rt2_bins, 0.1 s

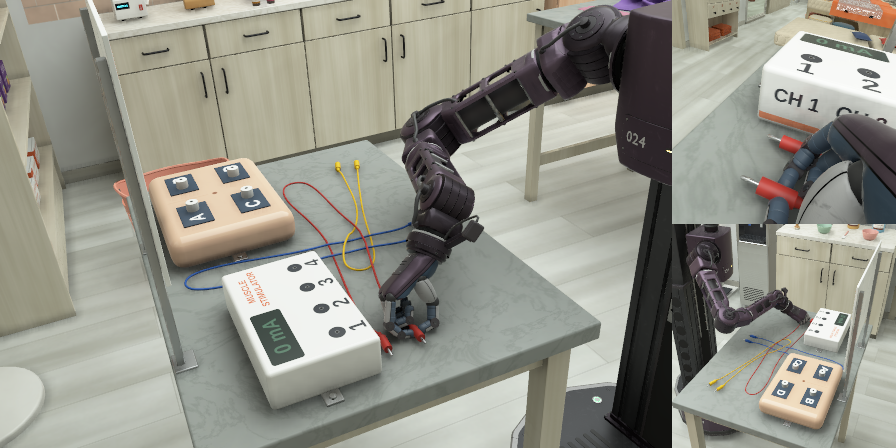R 504 -36 -3, 9 49 -86, 99 -15 2, 1, tips 16 28 89, 16 46 90, 5 36 60, -8 33 53, -18 33 48. Base. Camera 879 560 582, -36 -79 -49, -89 46 -9

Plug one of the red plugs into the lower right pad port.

0 128 128 132 128 128 128 255 128 128 129 128 128 129 128 128 128 128 128 127 128 128 127 128 128 128
